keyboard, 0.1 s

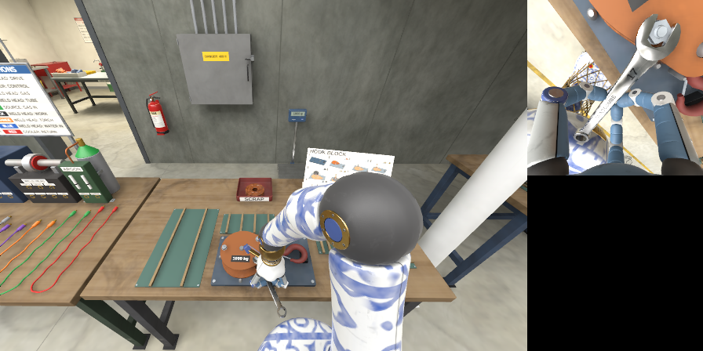R 20 678 308, -1 100 1, 89 1 45, 12, tips 0 -21 132, 5 8 132, -8 8 131. Base. Camera 745, 0 60 80, 100 0 0

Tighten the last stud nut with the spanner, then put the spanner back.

> a1 s1 e1 x12
